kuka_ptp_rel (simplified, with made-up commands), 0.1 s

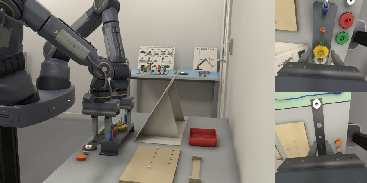R joints 34 42 32 106 -58 51 -56, 449 -272 901, 0 0 -100, -100 0 0, 27. L joints -24 60 0 100 -35 34 -34, 426 4 849, 0 0 -100, -100 -1 0, 68. Torso joints 580. Base. Camera 790 -1205 1257, -23 95 -21, 97 23 1

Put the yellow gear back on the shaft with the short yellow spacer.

R: GRIP(0.0)
L: PTP_REL {A1 -0.62, A2 -1.64, A3 0.49, A4 0.88, A5 0.47, A6 1.02, A7 0.27}
